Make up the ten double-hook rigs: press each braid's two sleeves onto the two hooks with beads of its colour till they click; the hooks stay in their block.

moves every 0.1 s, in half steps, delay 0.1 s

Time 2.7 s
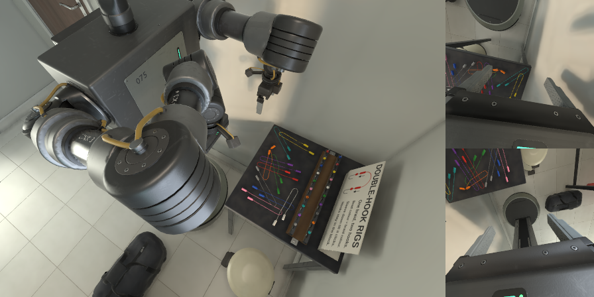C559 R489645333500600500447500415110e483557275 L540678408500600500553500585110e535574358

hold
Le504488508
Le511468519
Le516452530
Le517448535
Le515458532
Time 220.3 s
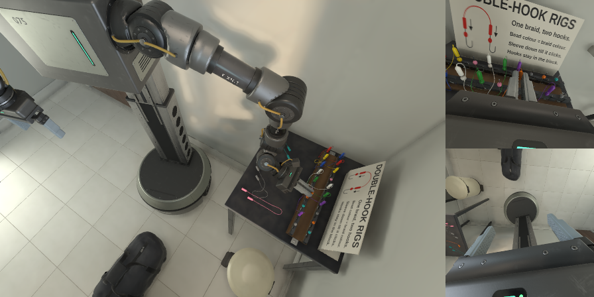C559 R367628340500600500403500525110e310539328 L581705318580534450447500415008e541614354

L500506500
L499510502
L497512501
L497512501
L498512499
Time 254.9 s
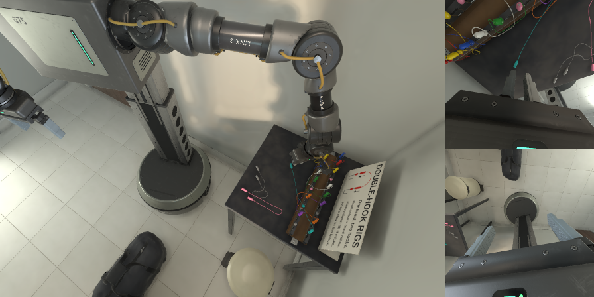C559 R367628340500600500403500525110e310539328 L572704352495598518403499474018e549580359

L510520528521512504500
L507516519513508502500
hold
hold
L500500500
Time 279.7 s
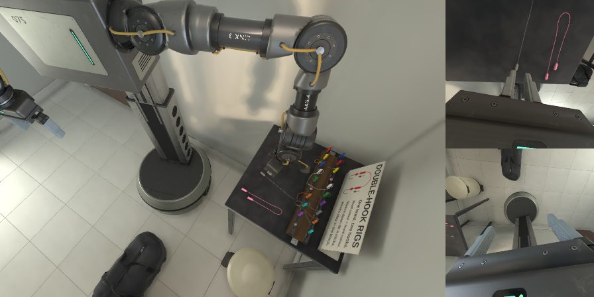C559 R367627340500600500403500525110e310539328 L543703342489599510431499428018e549575358

L483524522520506520500
L488522514513504513500
hold
hold
L499500502
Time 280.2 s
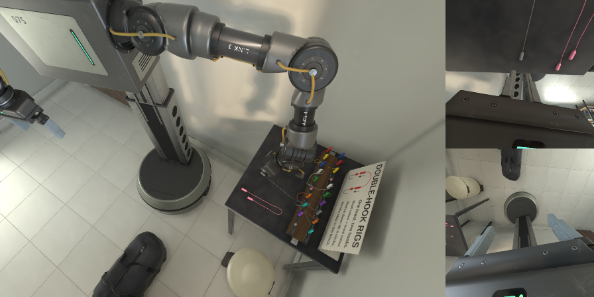C559 R367628340500600500403500525110e310539328 L539708347475594525428499430018e548584354

hold
hold
hold
L500514500
L500530500
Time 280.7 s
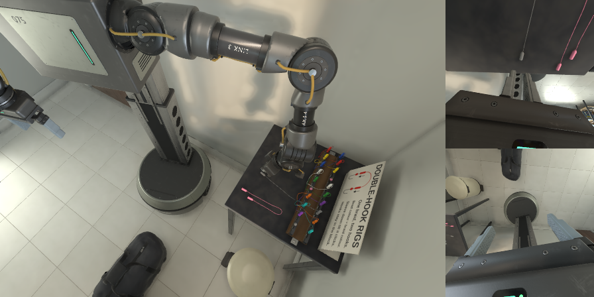C559 R367628340500600500403500525110e310539328 L539708347475594525428499430018e548584354

L499548502
L500554500501498498500
L500554500
L500548500
L500540500
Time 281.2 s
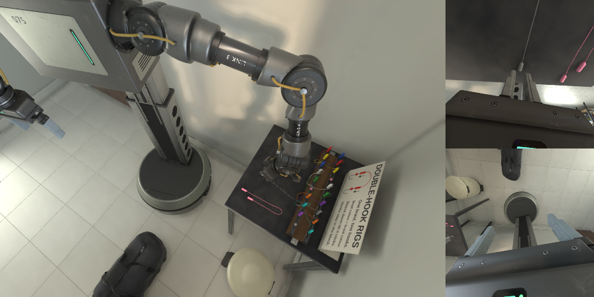C559 R367628340500600500403500525110e310539328 L539720348475594525429500430018e546594351

L499532502
L500520500
L500512500
hold
hold
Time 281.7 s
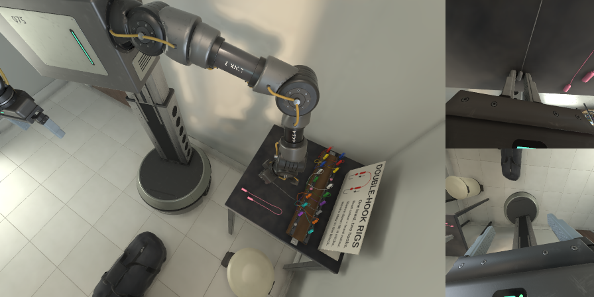C559 R367628340500600500403500525110e310539328 L539726347475594525429500430018e544601350

L499502502498500499488
hold
hold
L498500499
hold
L498500499500500500497
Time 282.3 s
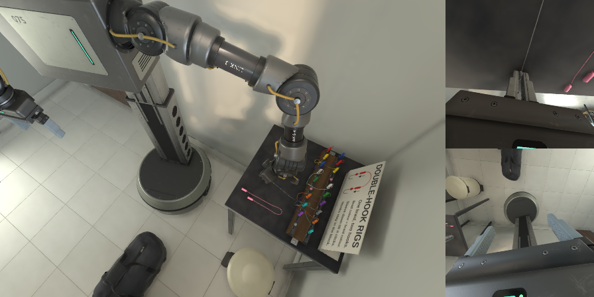C559 R367628340500600500403500525110e310539327 L539726348476594524429500430008e544600350

L498498499
L499482497498500499500
L501464496496500495500
L504450491487500487500
L503448485478500478500
L504448479472498474500
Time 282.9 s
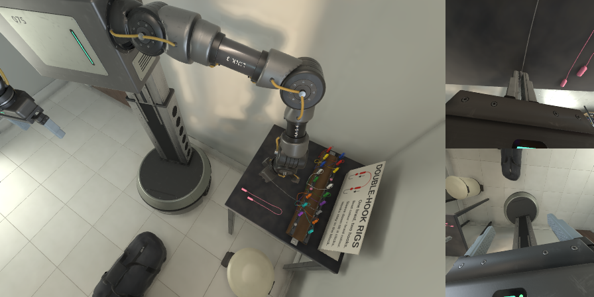C559 R367628340500600500403500525110e310539328 L539720347480596521429501430008e546594352

L505450470470498473500
L508454462471498471500
L512460457469498470500
L512466453469500470500
L515470452469500470500
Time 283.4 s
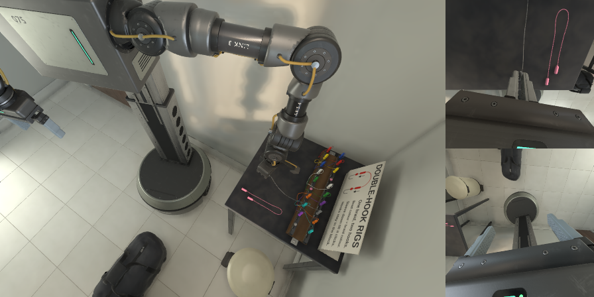C559 R367628340500600500403500525110e310539328 L541709339503600497430500429008e548579356

L515472445470498468500
L517476442470498468500
L518482437469498470500
L522484438469500470500
L522488438469500470500
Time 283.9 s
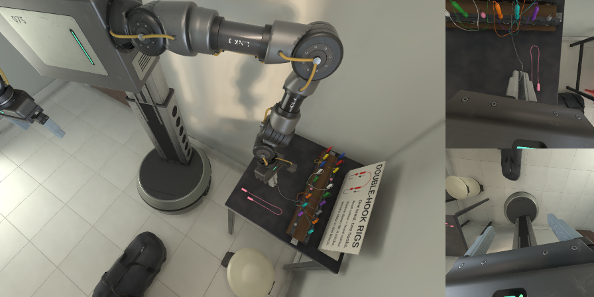C559 R367628340500600500403500525110e310539328 L545703326528592473430500428008e549578356

L523492436470500468500
L526496436470498468500
L528498437469498467500
L528502439469500467500
L531506442469500467500e479586481
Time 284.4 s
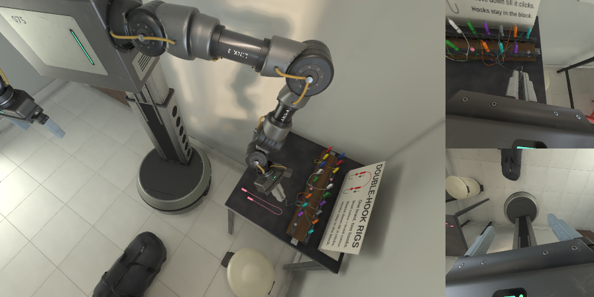C559 R367628340500600500403500525110e310539328 L551701310549573453431500428008e547589354

L533508443470500468500e472590477
L535508444470500468500
L532510452472500470500
L529512459473500472500
L528512466480500480500
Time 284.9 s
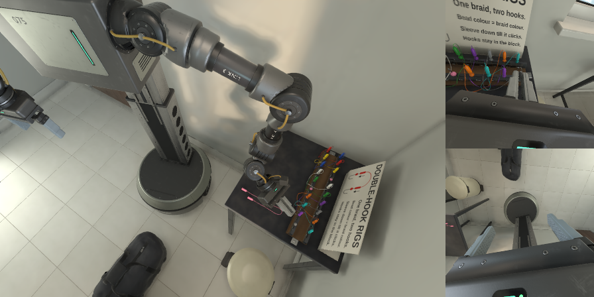C559 R367628340500600500403500525110e310539328 L559702297565546439432500427008e541609349

L526512472
L518506483496500495500
hold
hold
hold
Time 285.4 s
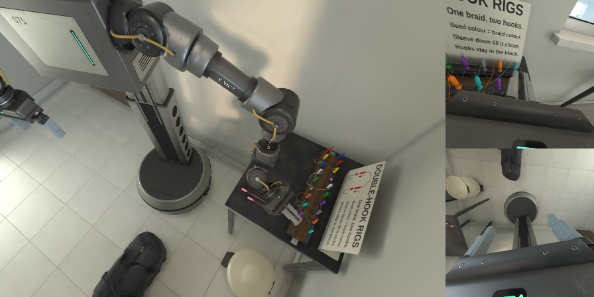C559 R367628340500600500403500525110e310539328 L564705292569534436432500427008e536619348

hold
L501502498
L501506498
L498512499
L498512499
L498512499
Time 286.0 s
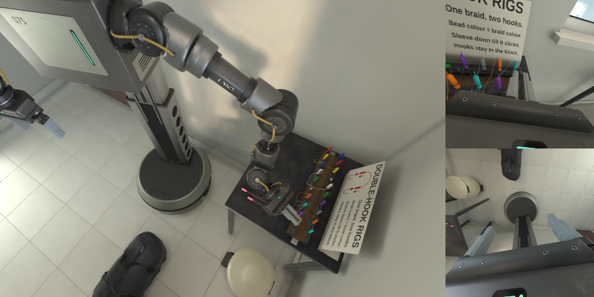C559 R367628340500600500403500525110e310539328 L564706292569534436432500427008e536620348

L500512500
L499514502
L499512502
L499512502
L500514500
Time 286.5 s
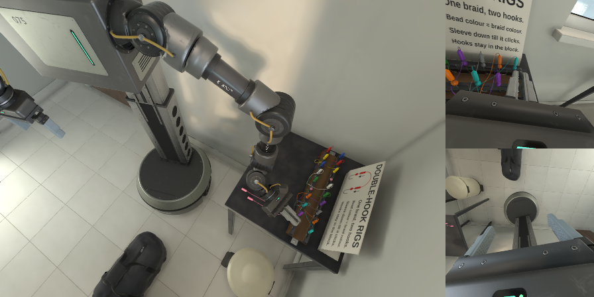C559 R367628340500600500403500525110e310539328 L564709291569533436432500427008e534622348

L500516500
L498518499
L497520501
L498522499
L498518499
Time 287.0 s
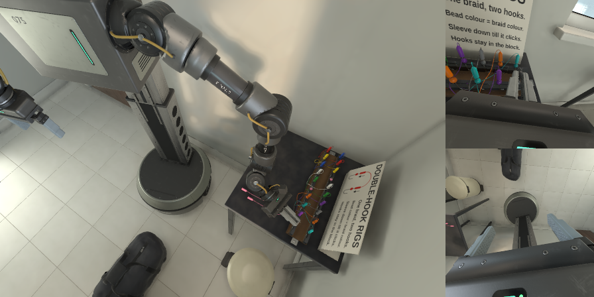C559 R367628340500600500403500525110e310539328 L564711292569532436432500427008e533625348

hold
L495514497
L495510497
L495504497
L497500498
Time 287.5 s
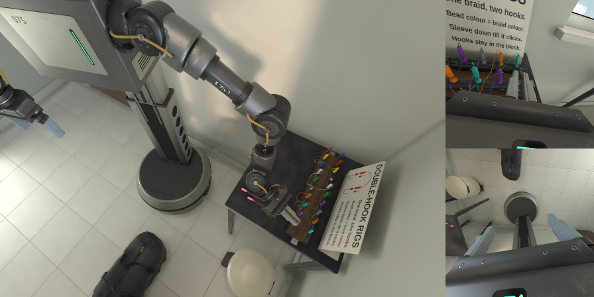C559 R367628340500600500403500525110e310539328 L564711292570532436432500426008e532626349

L497500498
hold
hold
hold
hold
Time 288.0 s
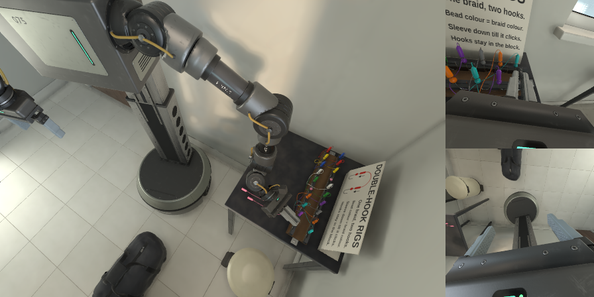C559 R367627340500600500403500525110e310539328 L564711292569533436432500427008e533624348

L498500499502502501510
hold
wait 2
L500500500
hold
L498498503501498503500
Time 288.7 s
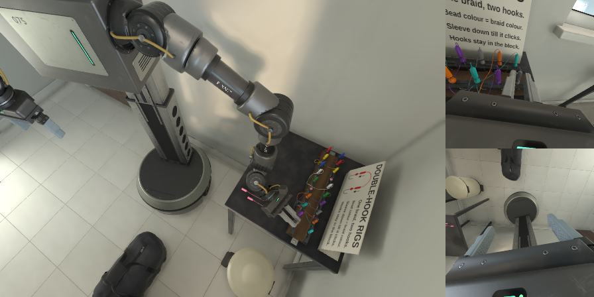C559 R367628340500600500403500525110e310539328 L564711291568534435431500427018e533624348

L490492508504498508500
L483488515511498512500
L478484519518496519500
L475480524524496525500
L472476524525494531500
